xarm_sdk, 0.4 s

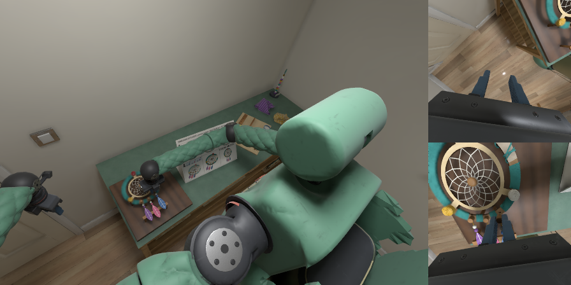R 523 218 131, 0 0 -100, 1 -100 0, 12. L 585 594 286, 0 0 -100, -75 -66 0, 42. Base. Camera 62 371 1130, 43 -49 -76, -61 -78 16
right.set_servo_cartesian([523.4, 217.8, 131.4, -179.9, 0.1, 0.8])
right.set_gripper_position(93)
left.set_servo_cartesian([584.9, 594.5, 286.2, 179.9, -0.2, -48.6])
left.set_gripper_position(322)
base.move(0.0, 0.0, 0.0)

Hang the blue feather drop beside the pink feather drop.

right.set_servo_cartesian([523.3, 217.5, 125.7, -179.8, 0.0, 0.9])
right.set_gripper_position(0)
left.set_servo_cartesian([585.0, 595.0, 285.9, 179.9, -0.2, -48.6])
